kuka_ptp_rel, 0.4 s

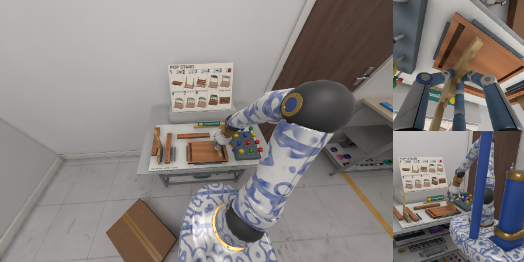R joints 40 20 37 132 -14 19 -83, 449 -14 93, 24 10 -96, -1 100 10, 5, tips 0 -16 146, 6 6 142, -4 6 143. Torso joints 518. Base. Camera 17 145 738, 64 -4 -77, -7 -100 0

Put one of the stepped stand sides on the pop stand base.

PTP_REL {A1 2.42, A2 1.85, A3 -1.29, A4 -0.21, A5 -1.23, A6 -1.34, A7 -2.73}
GRIP(12.2)
SET_middle({middle_x -1.1, middle_y -1.1, middle_z 1.0})
